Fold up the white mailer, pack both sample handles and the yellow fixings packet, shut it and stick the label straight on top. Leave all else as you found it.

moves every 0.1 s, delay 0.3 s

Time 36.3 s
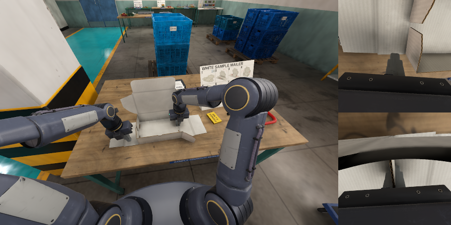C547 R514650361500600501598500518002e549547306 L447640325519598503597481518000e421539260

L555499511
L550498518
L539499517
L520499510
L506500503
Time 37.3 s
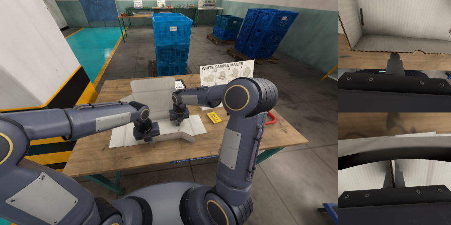C547 R514650360500600501598500518002e549547305 L478637322514599498597487519000e431538269

L499500505
L485499486
L468498473
L454498474
L447499483
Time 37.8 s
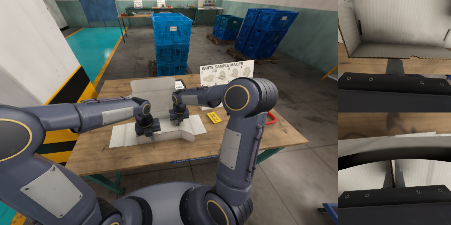C547 R514650360500600501598500518002e549547305 L479637328514599498597487519000e433539273

L444500490499500500500
L444500495499500500540
L448500509500500501540
L453499524502500501540
L459498537503501501540
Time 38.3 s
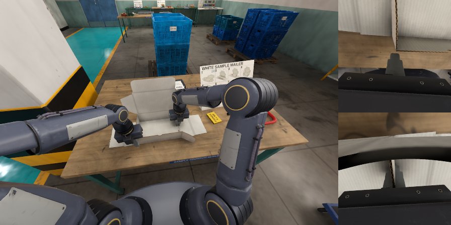C547 R514650361500600501598500518002e549547305 L457636318515599498597486519000e422538257

L464499542504500502540
L472507538502500504540
L479514528500500505540
L484518523499500506540
L485518521500500506540
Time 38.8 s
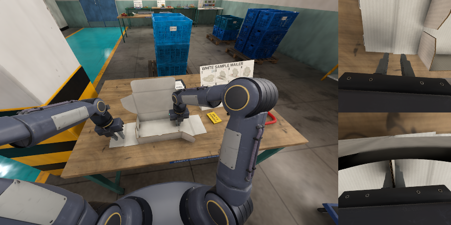C547 R514650360500600501598500518002e549547305 L433636330514599502597486518034e420540261

L491512513500500504533
hold
hold
hold
hold
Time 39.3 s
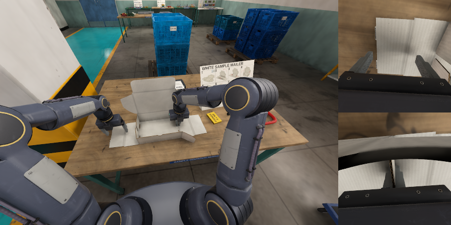C547 R514650360500600501598500518002e549547305 L424644342506600501598494517106e421543275

hold
L501500501
hold
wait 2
L501510500
L502519500
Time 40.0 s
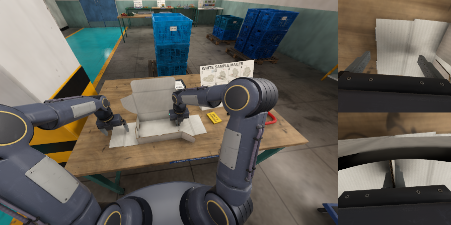C547 R514650360500600501598500518002e549547305 L425644342505600501598495518110e421543275

L503518500500500501500
L505510500
L510503501
L513500503
L511494503501500496500
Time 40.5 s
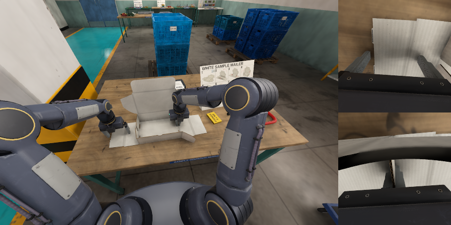C547 R514650360500600501598500518002e549547305 L425649342505600501598495518110e421544278

L510487502502501490500
L510480502503501484500
L511476502503500481500
L513473502504500480500
L514474502504501481500
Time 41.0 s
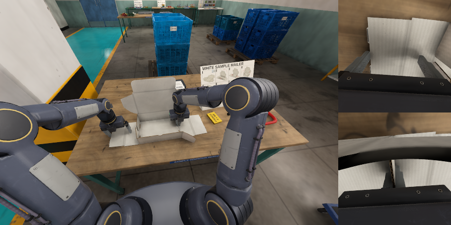C547 R515650361500600501598500518002e549547305 L428647343511599502598489517110e421544278

L517475503503501484500
L519478503502501487500
L522482504
L523487504
L526490505
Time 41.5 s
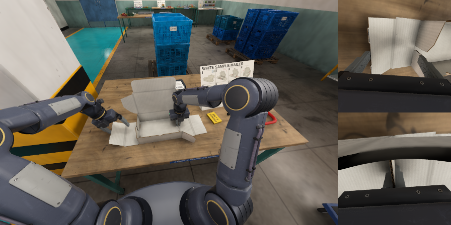C547 R515650361500600501598500518002e549547306 L430634343536593507592464516110e416544270

L527493505
L527497505501500498500
L528502505500500500500
L528506505500501502500
L527509505500501502500
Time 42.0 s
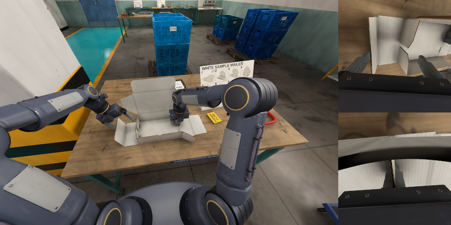C547 R514650361500600501598500518002e549547306 L440626345538592507591461516110e417542269

L525512505500500501500
L522514504500500501500
L520516504
L516511503
L498498500501500497500
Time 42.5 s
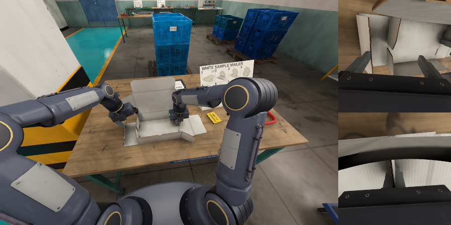C547 R514650361500600501598500518002e548547306 L452628347533594506593467517110e421542272

L479487496501500496500
L467488494500500498500
L467498494499500503500
L480518495498500509500
L493534496498500514500
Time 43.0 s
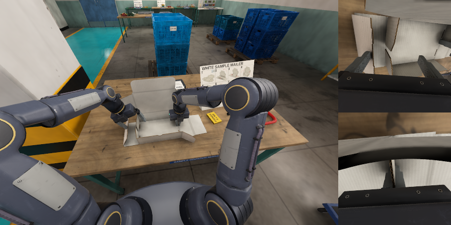C547 R514650360500600501598500518002e549547305 L451629347535593507592464516110e421542273

L500544497497500515500
L500545499497500515500
L502534500498500513500
L506520501498500511500
L510507502499500506500
